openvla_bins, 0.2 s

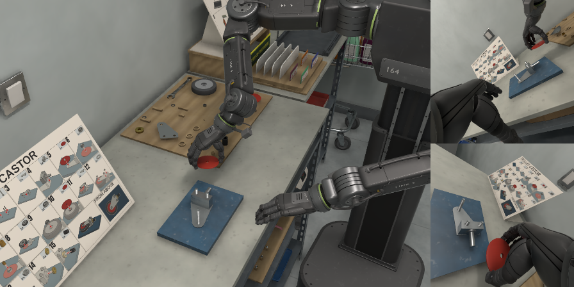R -21 55 1310, 0 79 61, -96 18 -23, 62, tips 12 2 104, 18 76 105, 3 77 105, -11 73 102, -23 73 92. L 152 186 1102, -29 74 61, 95 30 9, 81, tips 13 10 103, 18 -89 104, 3 -90 105, -11 -90 102, -24 -88 86. Base. Camera 938, 0 -79 -61

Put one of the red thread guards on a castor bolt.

121 152 93 128 113 117 149 128 128 128 128 128 128 128 128 128 128 128 128 128 128 128 128 128 128 128 128 128 255 128 128 128 128 128 128 128 128 128 128 128 128 128 128 128 128 128 128
